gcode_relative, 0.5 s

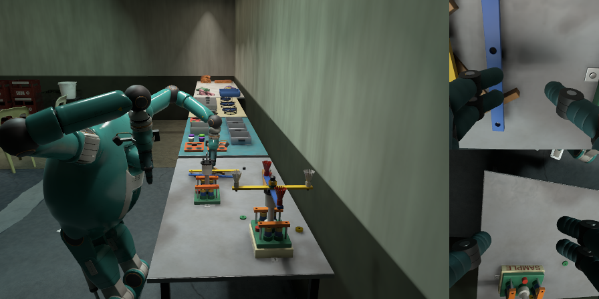R 314 -346 1137, -1 21 -98, -40 90 20, 60, tips 0 -39 145, 12 37 147, -12 38 146. L 382 430 894, -7 0 -100, 14 -99 -1, 37, tips 0 28 145, 12 -27 147, -12 -26 147. Base. Camera 662 -1288 1506, -12 95 -29, 99 13 1

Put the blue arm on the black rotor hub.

T1 G91 G1 X0.0 Y0.0 Z0.0 A0.0 B0.0 C0.0 S59.9
T2 G91 G1 X48.3 Y49.6 Z-47.0 A-0.1 B0.5 C0.8 S37.1
